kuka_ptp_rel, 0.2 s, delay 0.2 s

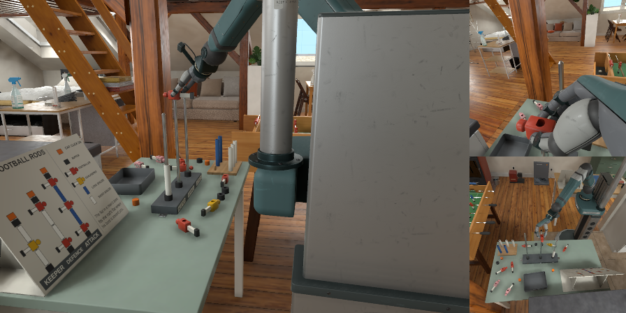R joints -48 38 88 -2 59, 528 575 375, -5 72 -70, 100 8 1, 17, tips 16 30 124, 22 62 125, 4 62 125. Torso joints 696. Base. Camera -611 123 504, 94 20 -28, 21 -98 0

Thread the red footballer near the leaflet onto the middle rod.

PTP_REL {A1 -0.04, A2 0.41, A3 0.00, A4 -0.41, A5 0.02}
GRIP(2.7)
